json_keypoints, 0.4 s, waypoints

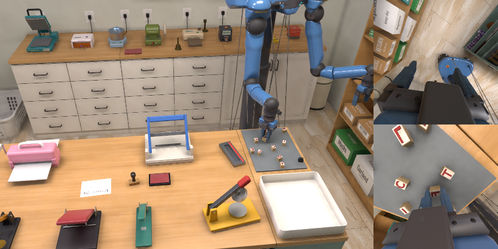R 417 -311 42, 0 0 -100, -92 -40 0, 25. L 451 395 101, 0 0 -100, 0 -100 0, 94. Base. Camera 1580 -1398 1266, -72 36 -60, 44 90 0
{"right": {"points": [416.5, -310.2, 162.2, 437.6, -301.8, 42.2, 396.4, -319.6, 42.2]}, "left": {"points": [451.2, 395.3, 221.4, 451.1, 338.3, 101.4, 451.1, 452.3, 101.4]}, "base": [0.0, 0.0, 0.000]}

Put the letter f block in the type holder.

{"right": {"points": [420.2, -324.7, 199.2, 429.9, -320.7, 79.2, 412.0, -329.9, 79.1]}, "left": {"points": [451.2, 395.3, 221.3, 451.1, 338.4, 101.3, 451.1, 452.4, 101.3]}, "base": [0.0, -0.1, 0.000]}
